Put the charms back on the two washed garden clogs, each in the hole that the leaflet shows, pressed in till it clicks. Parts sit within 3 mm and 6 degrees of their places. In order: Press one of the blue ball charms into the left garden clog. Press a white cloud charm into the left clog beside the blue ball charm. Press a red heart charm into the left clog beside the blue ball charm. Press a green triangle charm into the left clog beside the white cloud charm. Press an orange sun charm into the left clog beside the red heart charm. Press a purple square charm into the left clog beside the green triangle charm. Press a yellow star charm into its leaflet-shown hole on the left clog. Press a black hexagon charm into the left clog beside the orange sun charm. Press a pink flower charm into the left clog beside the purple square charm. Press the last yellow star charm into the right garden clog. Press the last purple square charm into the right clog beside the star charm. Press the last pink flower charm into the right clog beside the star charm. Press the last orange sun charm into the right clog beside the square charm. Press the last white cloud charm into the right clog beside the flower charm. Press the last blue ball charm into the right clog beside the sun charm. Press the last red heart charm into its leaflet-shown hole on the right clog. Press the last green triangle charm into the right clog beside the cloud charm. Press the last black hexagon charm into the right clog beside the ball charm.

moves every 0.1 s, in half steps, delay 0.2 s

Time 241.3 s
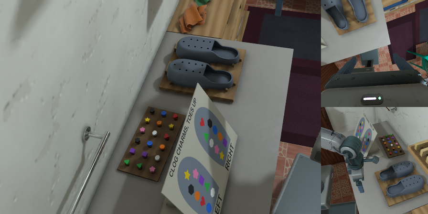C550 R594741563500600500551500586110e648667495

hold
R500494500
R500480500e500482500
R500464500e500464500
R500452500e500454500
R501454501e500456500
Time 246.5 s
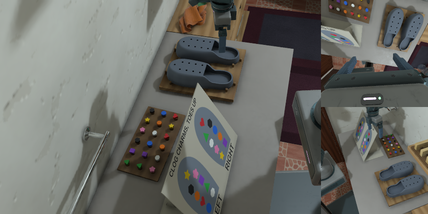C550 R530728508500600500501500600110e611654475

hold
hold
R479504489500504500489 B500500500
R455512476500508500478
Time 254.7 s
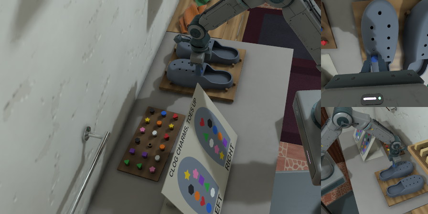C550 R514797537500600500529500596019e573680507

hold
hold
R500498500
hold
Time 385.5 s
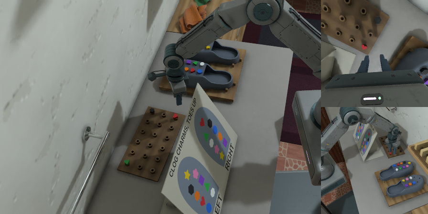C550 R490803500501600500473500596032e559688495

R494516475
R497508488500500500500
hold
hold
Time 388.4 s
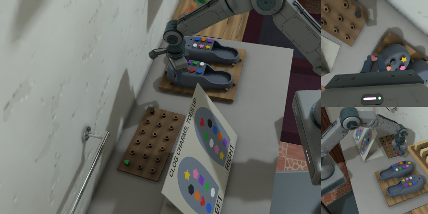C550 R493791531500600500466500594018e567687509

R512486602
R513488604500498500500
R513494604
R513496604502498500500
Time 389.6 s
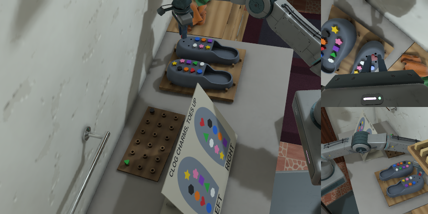C550 R500789585500600500463500593018e568711532

hold
hold
hold
R498518499
R498536499500498500491
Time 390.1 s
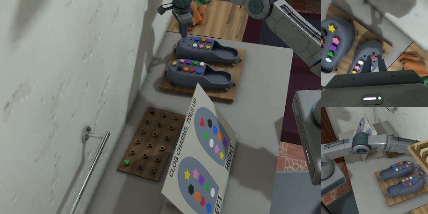C550 R500789585500600500463500593018e568712532

R500540498500498500491
R500530498500500500491
R500530500
R500538500
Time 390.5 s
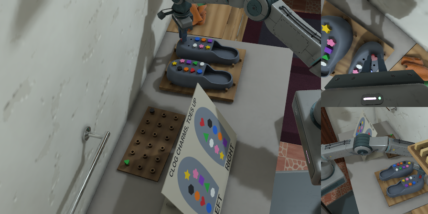C550 R500795585500600500463500593017e567714532

R498536500
R500542500
hold
R500536500
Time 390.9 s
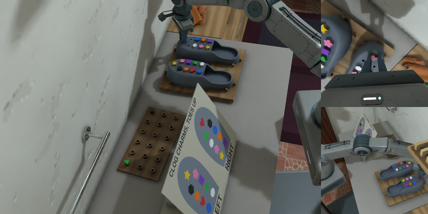C550 R500797585499600501463499593018e567715533

R500516500
R500496500
R500492500
hold
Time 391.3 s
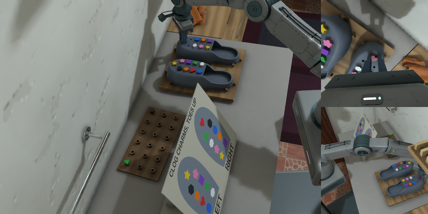C550 R500798585500600500463500593017e567715533

hold
hold
R500496500
hold
hold
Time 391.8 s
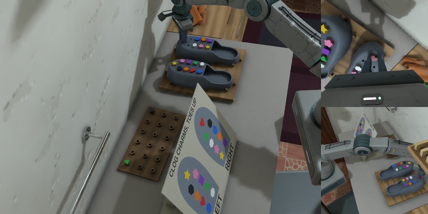C550 R500797585500600500463500593017e567715533

hold
R502502500
R504504499500498500500
R502504500
R502504500500498500515
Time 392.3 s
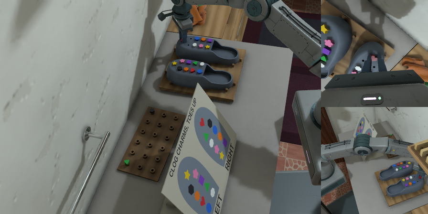C550 R500797585500600500463500593017e567714533

hold
hold
hold
R500498500
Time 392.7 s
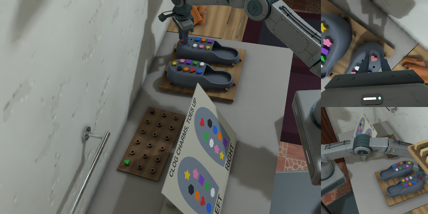C550 R500797585500600500462500592032e567714533

R500482500
R498468492500502500500e504486499
R484470461500508502500e505466486
R469482425501512504500
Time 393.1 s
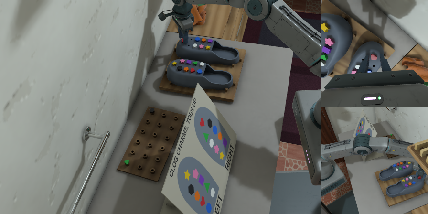C550 R500794585500600500462500592032e568713532

R460490403501514506500
R456494395501516506500
R456500395501516506500
R456502395501516506500
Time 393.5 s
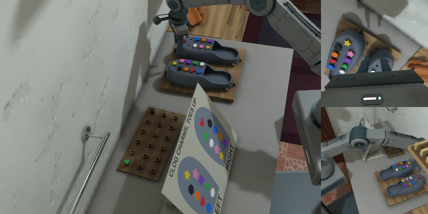C550 R492792567496600501471498596032e567702525

R458504395501516506500
R458506395501516506500
R456508393499516506500
R456508395500516508500
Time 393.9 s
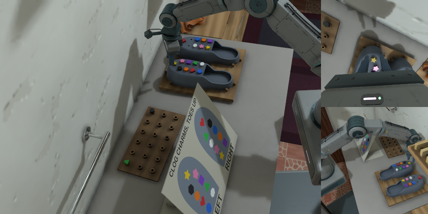C550 R483792545492600503483495598032e562696513

R458510395500516508500
R456510395499516506500
R456510395499516506500
R456512395499514506500
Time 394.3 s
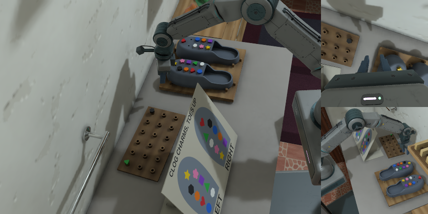C550 R474794522488599505495495600032e557693501

R456512395499514506500
R456512395499516506500
R456514395500516508500
R456514395500516508500
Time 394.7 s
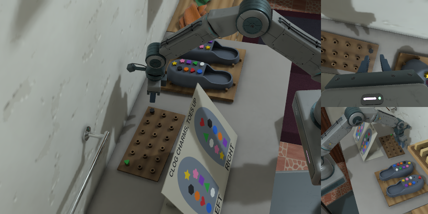C550 R465797500484598506507495600032e551695488

R457514397499516506500
R457514397499514506500
R457516397500514508500
R456516395498516509500
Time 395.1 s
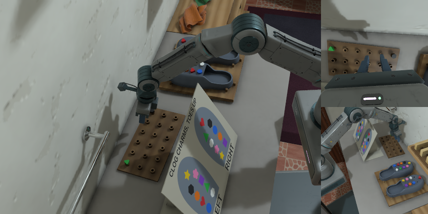C550 R456800478480598508518496598032e545700474

R456518395498516509500
R457518399498514507500
R465518414498514507500
R471514433498514509500
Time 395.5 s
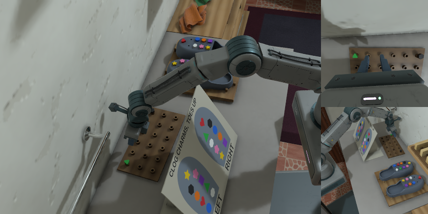C550 R447804456475596509529498596032e541709460

R481510455499510506500
R487506470
R495504487
hold
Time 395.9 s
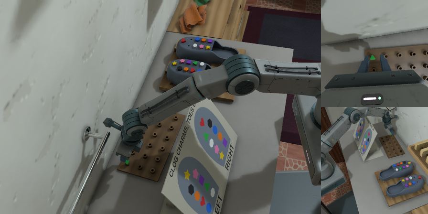C550 R442806445472596511536500593032e539716452

hold
hold
R500520498
R501536498500498500500
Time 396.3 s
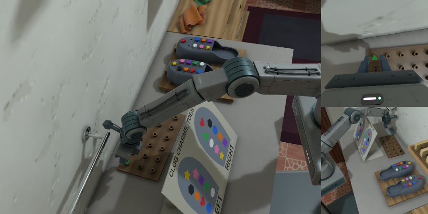C550 R442806445472596511536500593032e539716452

R501536498
R500522500
R500510500
hold
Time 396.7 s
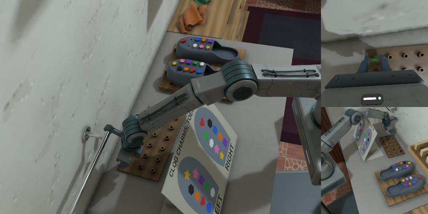C550 R442813444472596511535500594032e538719451

hold
R502498500500500500484
hold
R500500500
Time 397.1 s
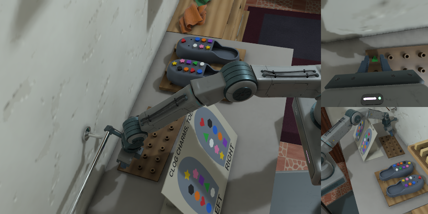C550 R442813444472595511535500594023e538719451

hold
R500496502
R500476502
R501458506
R513460536e511456530
